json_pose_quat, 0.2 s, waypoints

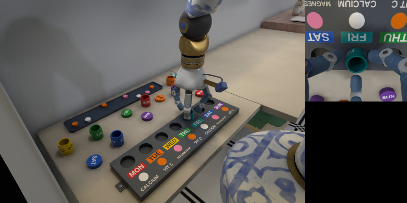R 402 -39 48, 0 0 -100, 50 86 0, 41, tips 0 -28 146, 24 14 146, -25 14 146. Base. Camera 132 347 395, 62 -55 -56, -69 -72 -5
{"arm": {"position": [0.402, -0.039, 0.048], "rotation": [0.001, 0.261, 0.965, -0.002], "gripper": 0.041, "thumb": [0.000, -0.028, 0.146], "index": [0.024, 0.014, 0.146], "middle": [-0.025, 0.014, 0.146]}, "base": [0.000, 0.000, 0.000]}

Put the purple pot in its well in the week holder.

{"arm": {"position": [0.409, -0.044, 0.070], "gripper": 0.045, "thumb": [0.000, -0.031, 0.146], "index": [0.027, 0.015, 0.146], "middle": [-0.027, 0.016, 0.146]}}
